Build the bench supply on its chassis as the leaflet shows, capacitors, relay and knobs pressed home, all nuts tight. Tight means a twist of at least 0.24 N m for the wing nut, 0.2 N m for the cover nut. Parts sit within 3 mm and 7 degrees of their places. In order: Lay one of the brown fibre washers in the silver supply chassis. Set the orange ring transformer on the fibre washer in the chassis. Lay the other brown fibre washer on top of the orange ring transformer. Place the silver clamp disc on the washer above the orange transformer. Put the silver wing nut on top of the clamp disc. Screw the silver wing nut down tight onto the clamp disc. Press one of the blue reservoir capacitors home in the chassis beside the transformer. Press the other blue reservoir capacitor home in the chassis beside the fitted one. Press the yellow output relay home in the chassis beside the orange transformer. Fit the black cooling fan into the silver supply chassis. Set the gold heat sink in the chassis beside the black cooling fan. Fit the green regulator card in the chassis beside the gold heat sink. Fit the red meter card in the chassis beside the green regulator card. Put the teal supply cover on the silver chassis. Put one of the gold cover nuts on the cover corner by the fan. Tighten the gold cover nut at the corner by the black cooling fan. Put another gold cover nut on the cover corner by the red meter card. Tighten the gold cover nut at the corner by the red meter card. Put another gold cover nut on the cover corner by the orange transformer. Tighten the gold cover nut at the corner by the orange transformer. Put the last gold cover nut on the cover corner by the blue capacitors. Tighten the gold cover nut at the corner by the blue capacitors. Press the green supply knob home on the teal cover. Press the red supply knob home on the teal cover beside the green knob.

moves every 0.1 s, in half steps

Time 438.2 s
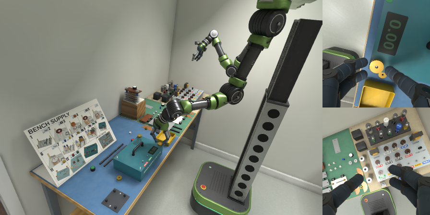C527 R580578648468593520566506575042t500470645i512529647m488529646e656586607 L513662457505600499405505530028t500523646i512478647m488478647e607588481

L497504501500428504500
L499516502499460502500
L502522501
L503522499
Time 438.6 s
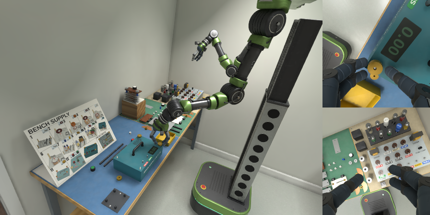C527 R580578648468593520566506575042t500470645i512529647m488529646e656586607 L513664457504600500400504499028t500523646i512478647m488478647e609588482

hold
L503508499
hold
hold
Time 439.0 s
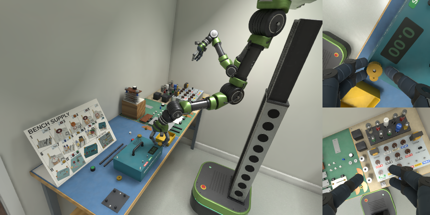C527 R580578648468593520566506575042t500470645i512529647m488529646e656586607 L513665457504600500400504499028t500523646i512478647m488478647e608588482

hold
Lt500498500i500502500m500502500
L504502500t500495500i500505500m500505500
Lt500495500i500505500m500505500
Lt500495500i500505500m500501500
L504502500500500500500t500495500i500505500
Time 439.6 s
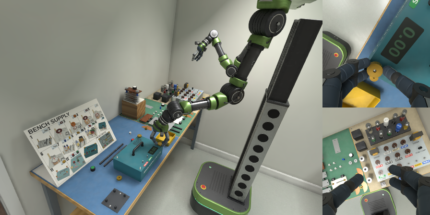C527 R580578648468593520566506575042t500470645i512529647m488529646e656586607 L513665457504600500400504499019t500518646i512483647m488481647e608588482

Lt500499500i500505500
Lt500494498i500505498m500506498
Lt500480490i500515493m500518493
Lt500468482i500525488m500526489
Lt500465478i500527486m500528487
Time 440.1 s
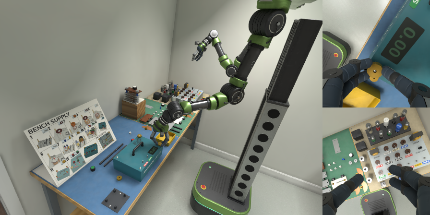C527 R580578648468593520566506575042t500470645i512529647m488529646e656586607 L513665457504600500400504499015t500516645i512485646m488483646e608588482

Lt500467480
hold
hold
L503498502500510500500
L503498502500518500500
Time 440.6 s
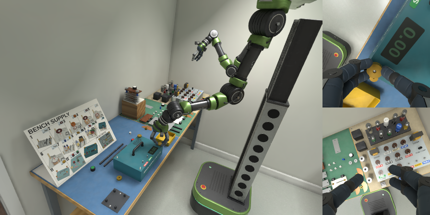C527 R580578648468593520566506575042t500470645i512529647m488529646e656586607 L513666457504600500400504499014t500515644i512486646m488483646e608588482

L503498502502532501500
L503498502502544501500
L503498502501552503500
L503498502499554502500
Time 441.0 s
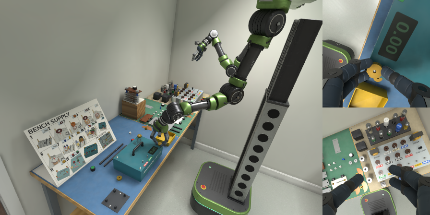C527 R580578648468593520566506575042t500470645i512529647m488529646e656586607 L513666457504600500401504515014t500515644i512486646m488483646e607588481

L503498502499548502500
L503498502500538500500
L503498502502524501500
hold
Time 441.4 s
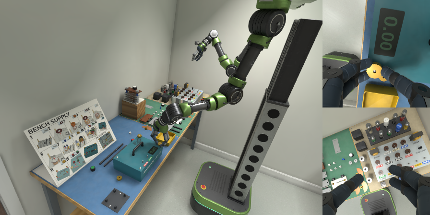C527 R580578648468593520566506575042t500470645i512529647m488529646e656586607 L513666457503600498408504539014t500515644i512486646m488483646e606588480

hold
L504498500500504500500
hold
hold
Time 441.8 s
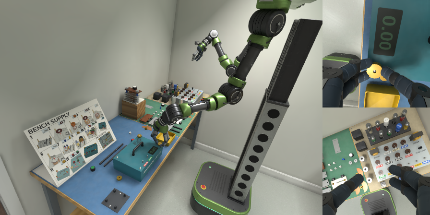C527 R580578648468593520566506575042t500470645i512529647m488529646e656586607 L513666457503600499409503542014t500515644i512486646m488483646e605588480

hold
L504498500500506500500
L503498502500514500500
L503498502500524500500
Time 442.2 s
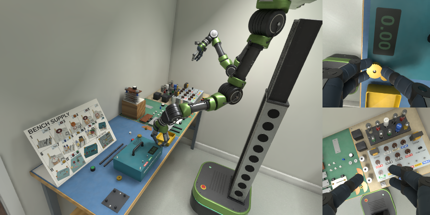C527 R580578648468593520566506575042t500470645i512529647m488529646e656586607 L513666457503600498411504546014t500515644i512486646m488483646e605587480

L503498502500532500500
L503498502500532500500
L505498503502528501500
L505498503502520501500
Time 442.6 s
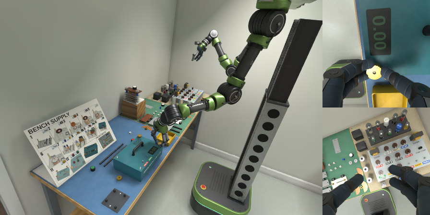C527 R580578648469593520566506575042t500470645i512529647m488529646e656586607 L512666457503600498419504559012t500515644i512489644m488483646e603587479

Li500522489m500529486
hold
hold
Li500519490
hold
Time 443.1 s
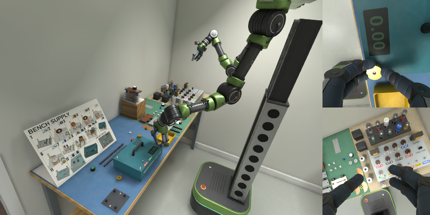C527 R580578648469593520566506575042t500470645i512529647m488529646e656586607 L512666457503600498421503562011t500515644i512490644m488483646e602587478

Lt500483492i500510496m500516494
Lt500501500i500501500m500501500
Lt500501500i500499500m500499500
Lt500502500i500498500m500498500
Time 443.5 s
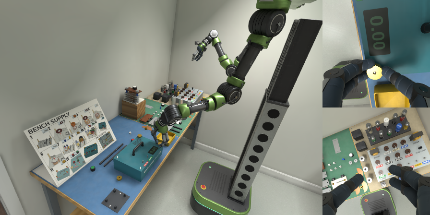C527 R580578648468593520566506575042t500470645i512529647m488529646e656586607 L512666457503600498421503562015t500517644i512489645m488481647e603587478

Lt500502500i500497500m500497500
Li500497500m500497500
Lt500502500i500497500
Li500497500m500499500
hold
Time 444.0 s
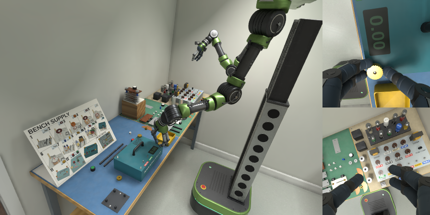C527 R580578648468593520566506575042t500470645i512529647m488529646e656586607 L513666457503600498422503562021t500520644i512485645m488478647e603587478

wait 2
Lt500501499i500500499
L503498499500496500500
L503498499500486500500t500499500
L503498499500474500500
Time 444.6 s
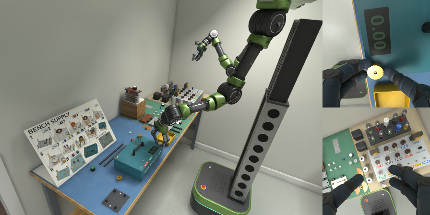C527 R580578648468593520566506575042t500470645i512529647m488529646e656586607 L513666457503600498420503560022t500521643i512484644m488478647e603587479

L503498499500462500500i500501500
L503498499500458500500
L502498501500460500500
L500498500499470502500t500499500
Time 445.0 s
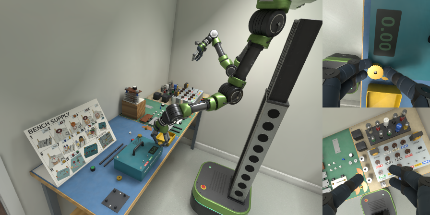C527 R580578648468593520566506575042t500470645i512529647m488529646e656586607 L513666457503600499409503542021t500520644i512485644m488478647e605588480

hold
hold
hold
Li500501501
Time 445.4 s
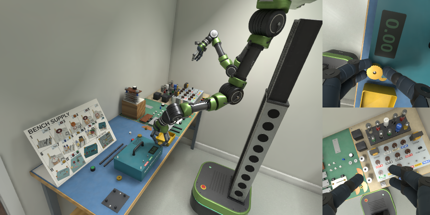C527 R580578648468593520566506575042t500470645i512529647m488529646e656586607 L513666457503600499406503535020t500519644i512485645m488478647e606588481

hold
Lt500499501i500499502m500505500
L503498502498500499500i500501502
L504496505t500498501i500502501m500505500
Lt500497501i500504501m500500499
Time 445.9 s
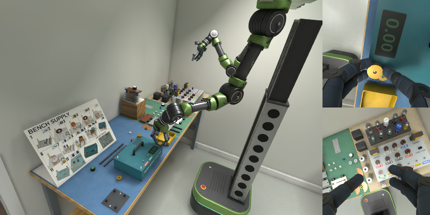C527 R580578648468593520566506575042t500470645i512529647m488529646e656586607 L513665457503600498406504535018t500518645i512485647m488481647e607588481

Lt500501501i500505500
Lt500488495i500510496m500512496
L503500502t500475487i500520490m500523492
Lt500466478i500527484m500529487
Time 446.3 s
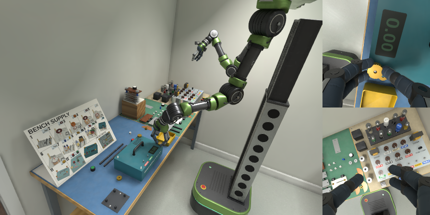C527 R580578648468593520566506575042t500470645i512529647m488529646e656586607 L513665458503600498406504535014t500516645i512488646m488483646e607588481

Lt500467479i500526485
Li500526486m500528487
L504496500500500500500t500468481
Li500527486
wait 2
L502496501500506500500
L502496501500514500500
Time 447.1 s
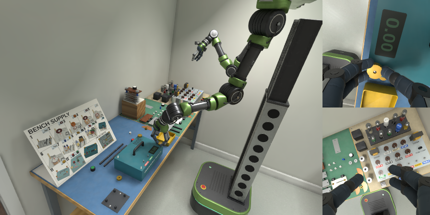C527 R580578648468593520566506575042t500470645i512529647m488529646e656586607 L513666458504600498407504536013t500515644i512488646m488483646e607588481

L502496501502524501500
L502496501502532501500
L502498501502532501500
L503498502499528502500
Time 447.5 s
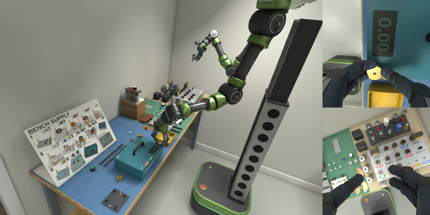C527 R580578648469593520566506575042t500470645i512529647m488529646e656586607 L513666457504600498413504550009t500514644i512495644m488482646e605587480

L504496505i500520489m500530485
Li500515492m500531484
L504496505500504500500
hold
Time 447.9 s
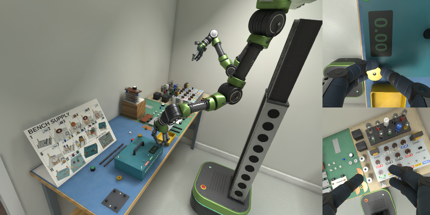C527 R580578648469593520566506575042t500470645i512529647m488529646e656586607 L513666458503600497416504555009t500514644i512495644m488482646e604587480

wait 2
L503498502t500483492i500507496m500517493
L503498499t500501500i500501500m500501500
Lt500502500i500499500m500499500
Lt500503500i500498500m500498500
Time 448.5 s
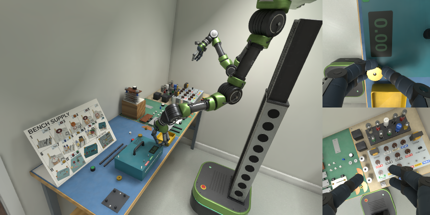C527 R580578648468593520566506575042t500470645i512529647m488529646e656586607 L513666458504600498416504555012t500517644i512494644m488481647e604587479

Lt500502500i500497500m500497500
Lt500503500i500496500m500497500
Li500496500m500497500
Lt500501500i500496500m500500499
L503498502i500498500m500501500
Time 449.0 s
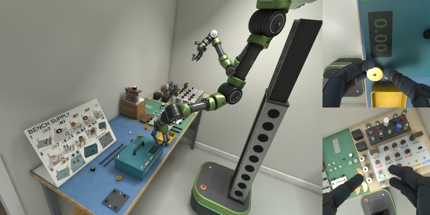C527 R580578648468593520566506575042t500470645i512529647m488529646e656586607 L513666458503600498417504555019t500520644i512490644m488477647e604587479

L504498505500498500500t500499500i500499500m500501500
L506498506500484500500i500501500
L508496507500468500500t500499500
L506496506500452500500
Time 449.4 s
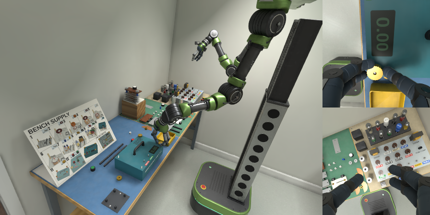C527 R580578648468593520566506575042t500470645i512529647m488529646e656586607 L513665458504600498413504549018t500519644i512489644m488478647e605588480

L504498505502446501500
L504498505502456501500
hold
hold
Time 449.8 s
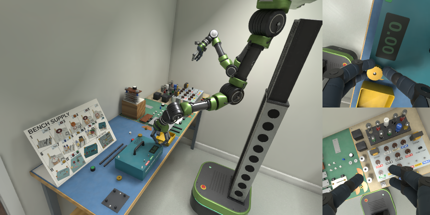C527 R580578648468593520566506575042t500470645i512529647m488529646e656586607 L513665458504600499404504528018t500519644i512490644m488478647e608588482

hold
hold
hold
L504498498t500504501i500490502m500498500
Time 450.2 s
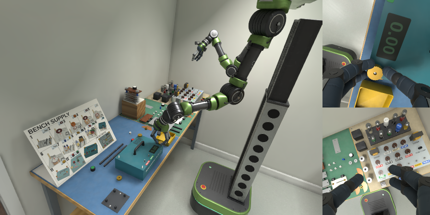C527 R580578648468593520566506575042t500470645i512529647m488529646e656586607 L513665459504600499403504525018t500519644i512489644m488478647e608588482

L503498495t500506501i500486502
Li500486502
Lt500503501i500493501
Li500498501
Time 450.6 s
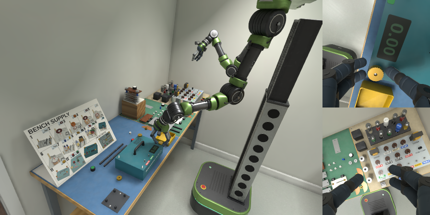C527 R580578648468593520566506575042t500470645i512529647m488529646e656586607 L514665458504600499403504525032t500525645i512475646m488476647e608588482

hold
hold
hold
hold
Lt500501500
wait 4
L501500498
hold
hold
hold
L502500504
L502500508497500501500
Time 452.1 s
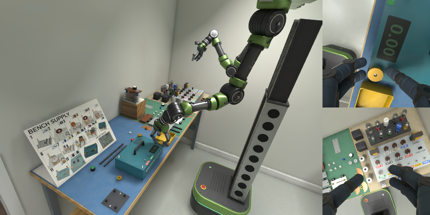C527 R580578648468593520566506575042t500470645i512529647m488529646e656586607 L513665458504600499403504525032t500525645i512476647m488476647e608588481

L502500513
L504500514
L503500511
hold
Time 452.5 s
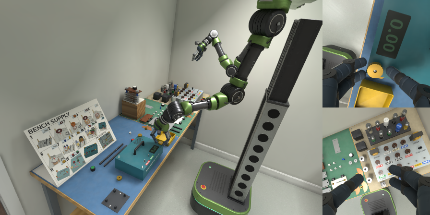C527 R580578648468593520566506575042t500470645i512529647m488529646e656586607 L514665460503600498403504525032t500525645i512476647m488476647e609589482

Lt500501501
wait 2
L502502501503500499500t500495500i500506500m500505500
hold
Lt500494500i500506500m500505500
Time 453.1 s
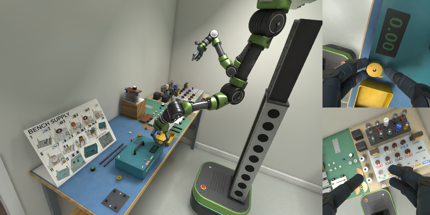C527 R580578648468593520566506575042t500470645i512529647m488529646e656586607 L513665460503600499403503525024t500521646i512480647m488480647e609588482

Lt500495500i500506500m500505500
Lt500495500i500501500m500505500
Lt500495500m500505500
Lt500497500m500501500
Lt500487495i500513496m500510496
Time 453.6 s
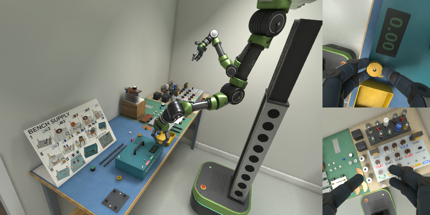C527 R580578648468593520566506575042t500470645i512529647m488529646e656586607 L514665460503600499403503526018t500517646i512481647m488483647e609588482

Lt500475486i500524490m500521490
Lt500466478i500531485m500529485
Lm500527486
Lt500468480
Lt500469481m500527487
